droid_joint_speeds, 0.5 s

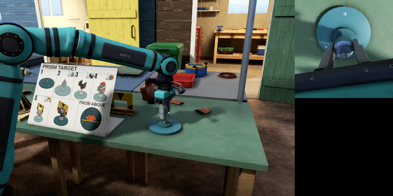R joints 54 12 95 0 73 -124, 472 -575 66, 0 0 -100, -94 35 0, 41. Base. Camera -471 -686 484, 92 19 -34, 19 -98 -1

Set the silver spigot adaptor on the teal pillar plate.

[0.00, 0.01, 0.05, 0.00, -0.07, 0.00, 0.72, 0.000, 0.000, 0.000]
